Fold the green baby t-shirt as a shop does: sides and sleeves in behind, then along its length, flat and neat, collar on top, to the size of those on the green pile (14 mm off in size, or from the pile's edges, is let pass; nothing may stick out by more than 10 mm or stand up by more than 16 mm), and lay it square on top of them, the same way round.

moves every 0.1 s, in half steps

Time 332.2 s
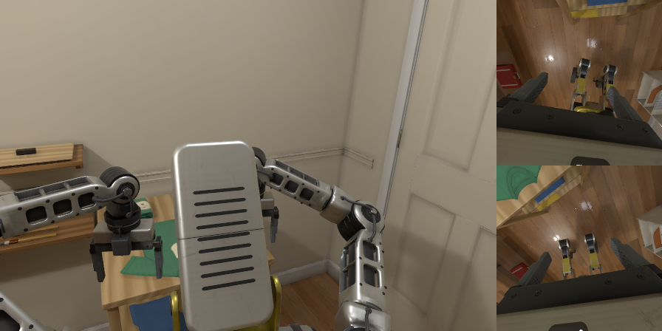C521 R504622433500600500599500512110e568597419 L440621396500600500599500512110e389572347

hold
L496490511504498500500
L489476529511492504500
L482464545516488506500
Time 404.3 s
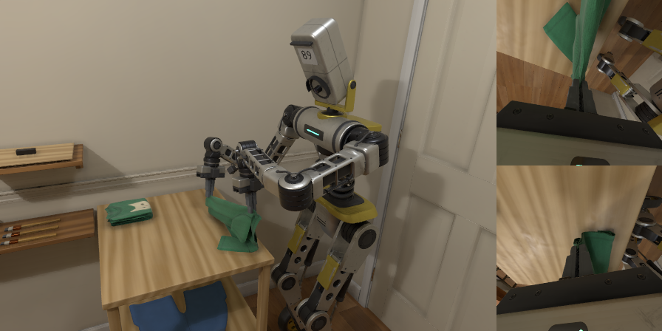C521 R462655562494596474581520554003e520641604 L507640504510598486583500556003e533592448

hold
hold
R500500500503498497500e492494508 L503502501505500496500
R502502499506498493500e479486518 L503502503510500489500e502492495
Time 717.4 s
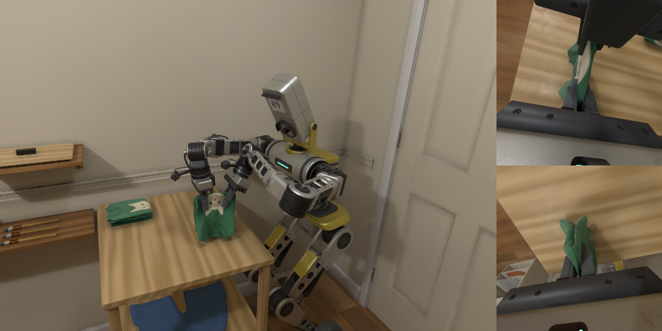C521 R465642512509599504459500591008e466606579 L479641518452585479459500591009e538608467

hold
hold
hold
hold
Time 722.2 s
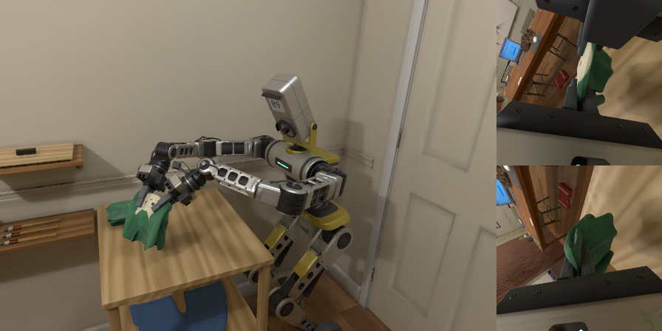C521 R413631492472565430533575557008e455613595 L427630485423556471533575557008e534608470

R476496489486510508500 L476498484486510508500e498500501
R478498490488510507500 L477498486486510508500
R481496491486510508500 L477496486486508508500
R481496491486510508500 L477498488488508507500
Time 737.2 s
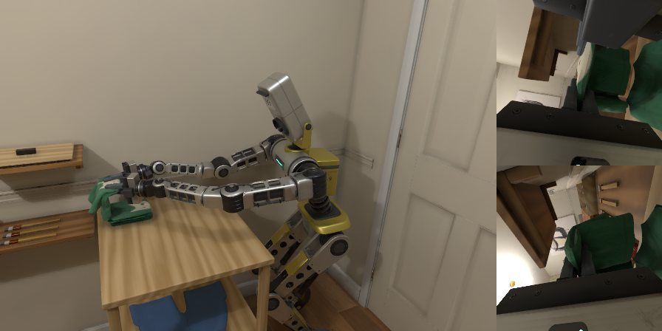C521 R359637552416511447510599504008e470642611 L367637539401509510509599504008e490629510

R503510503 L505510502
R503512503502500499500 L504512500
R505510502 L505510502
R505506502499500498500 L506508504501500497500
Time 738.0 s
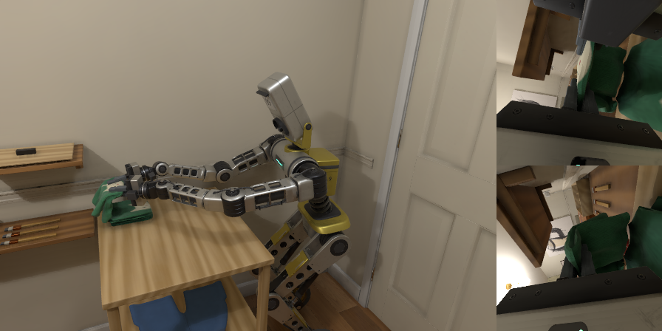C521 R362641553416514447513599506008e472647613 L370641540401511510512599506008e491631507

R514504507502500495500 L514502507502500495500
R514502507502500495500 L514502507502500495500
R514504507502500495500 L514504507502500495500
R513500505502500495500 L511502506502500495500
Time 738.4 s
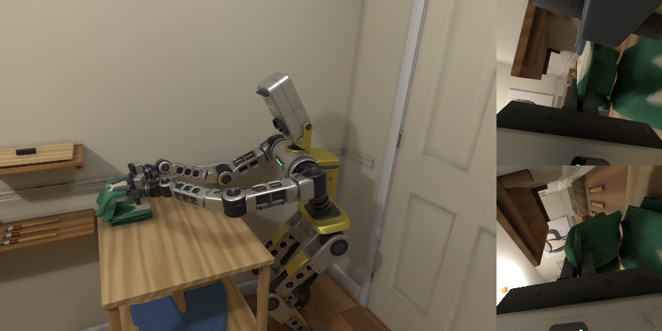C521 R365641555417519447517598508008e473651613 L373641541402515510516598508008e492630504

R509502505 L509500505
R505500502 L506500504501500497500
hold
hold
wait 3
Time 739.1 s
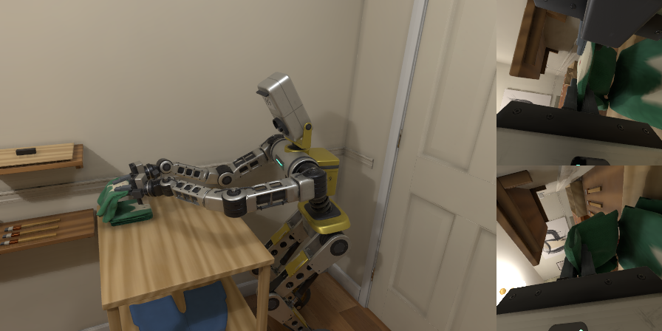C521 R367642556417520448518598509008e474653614 L374641542402517510518598509008e492630503

hold
R500496500 L500498500502502499500
R500494500502500499500 L500494500
R499490498 L499490498
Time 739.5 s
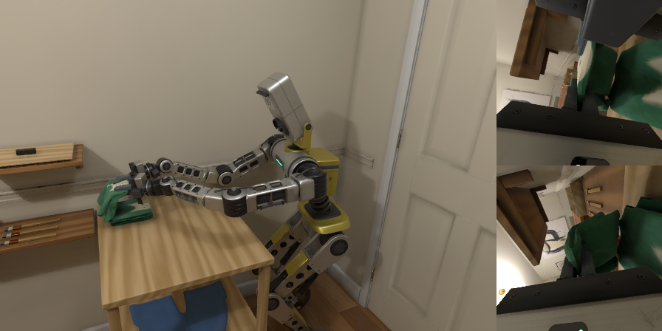C521 R366641556417521448519598510008e474652614 L374640542402518511519598509008e492629502

R497488497 L497488499499500503500
R497486497498500501500 L494488496
R495486498 L495486498499502503500
R495486498499502503500 L495484498
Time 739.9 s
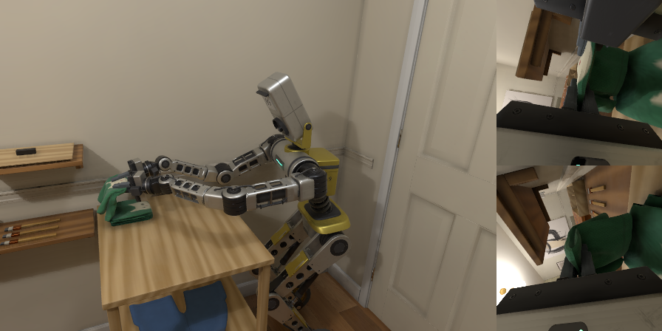C521 R365638555417520448518598509008e473650613 L373637541402516512517598509008e492628503

R495484498497502503500 L494486496
R495484498 L495486498499502503500
R495488498499502503500 L494486496
R494492496499502503500 L491490495497502503500
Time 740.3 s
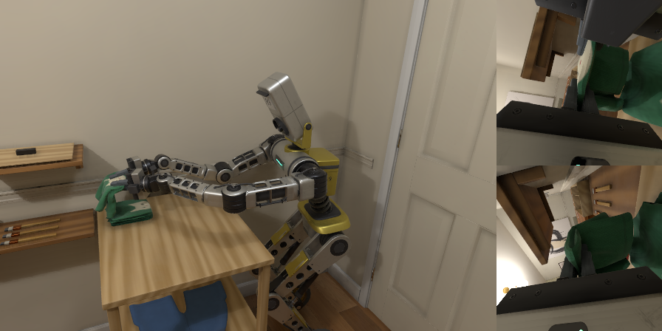C521 R365635554416518449516598508008e472648612 L372635541402515513516598508008e491626503

R492492497497502503500 L492492497497502503500
R490490498498504505500 L491494495498502505500
R491492495498504505500 L489492494498504505500
R491492493496504506500 L488494492498504505500
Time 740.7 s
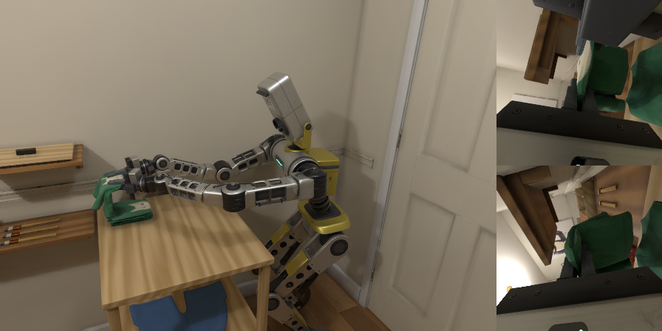C521 R362633553414514450513599506008e472646611 L369633539402511515512599506008e491626505

R489494494496504506500 L487492495496504506500
R489494496496504506500 L487496495496504506500
R489496496498504505500 L489496494498504505500
R491498495498502505500 L491498495498502505500
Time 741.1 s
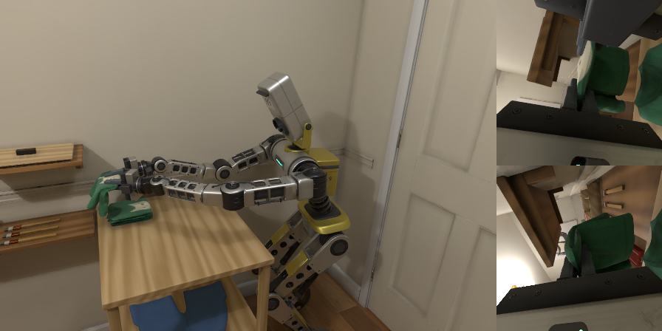C521 R360632552412509453509600504008e472643609 L367632538402507518508600503008e490626508

R494498496498502505500 L492498497498502505500
R495500498 L494500496
R497500497499502503500 L494500496499502503500
R497502497499502503500 L495502498499502503500
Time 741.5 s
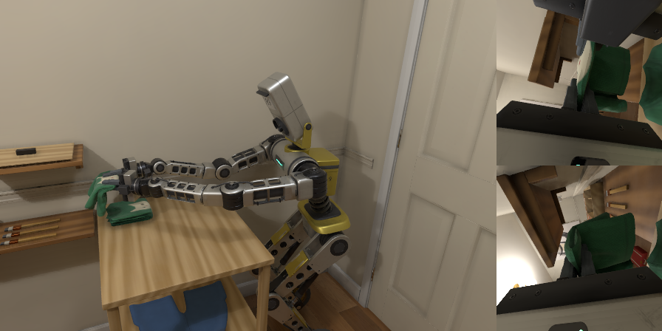C521 R359632552412507454506600503008e472641608 L365632538402505519506600502008e490627510

R495504498499502503500 L495504498499502503500
R496504500499502503500 L494504496499502503500
R497504499499502503500 L495504498499502503500
R497504499499502503500 L497504499
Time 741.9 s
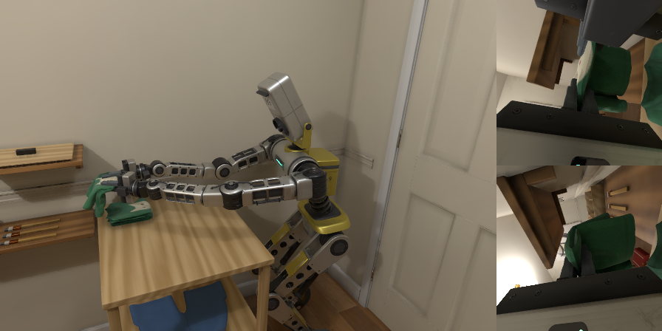C521 R358633551411505455505600502008e472640607 L364633537402504521504600502008e489628513

R497502497 L497506497
hold
R498502501
L500500500499500503500
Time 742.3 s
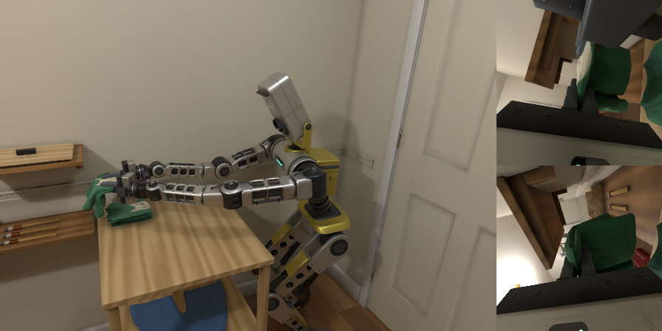C521 R357634551411505455504600502008e472639606 L364633537402503520504600502008e489628515

hold
R500500500498500501500
hold
hold
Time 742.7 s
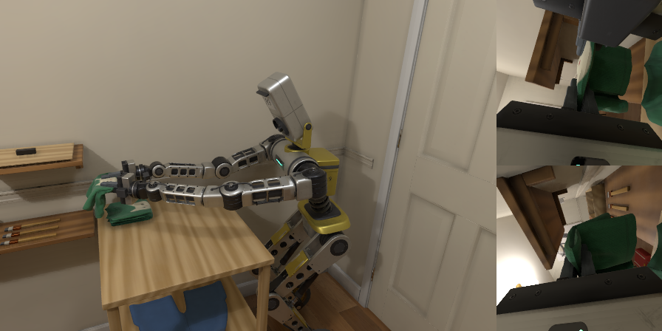C521 R357633551411504455504600501008e472639606 L364634537402503521503600501008e489629515

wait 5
R500502500 L499500498
R500504500498502501500 L499504498499500498500
R500508500 L500508500
R502510499 L500510500
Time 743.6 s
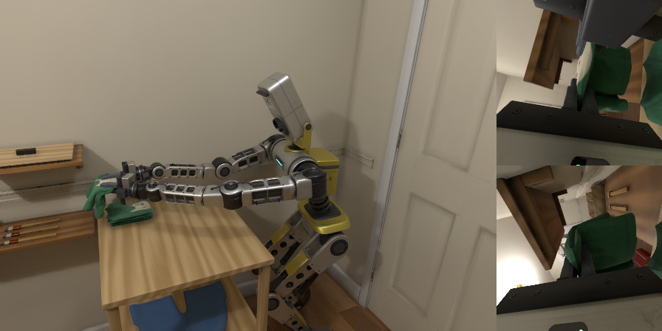C521 R357634551410503456504600501008e472640606 L364634537402503521504600501008e489629515

R500512500 L500512500
R500512500 L500512500
R500510500501500502500 L500512500
R501512502 L500510500
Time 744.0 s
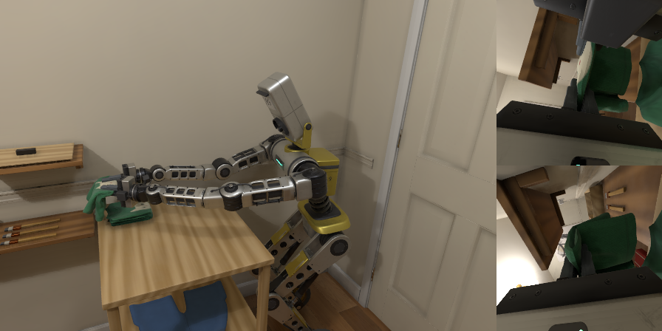C521 R358637551410503456503600501008e472641606 L364637537402503521504600501008e489631516

R500508500 L500508500
R500504500
L501502502
hold
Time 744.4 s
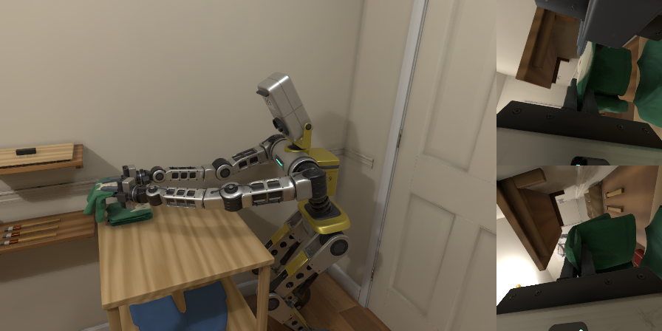C521 R358638551410503456503600501008e472641606 L364638537402503521504600501008e489632517

hold
L499500498
hold
hold
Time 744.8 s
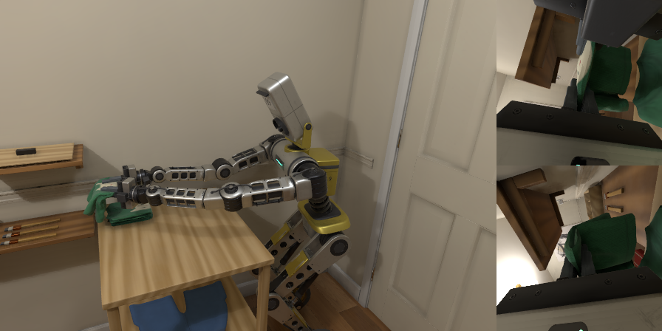C521 R358638551410503456503600501008e472641606 L364638537402503520504600501008e489632517

R500500500
hold
hold
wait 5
L503500501
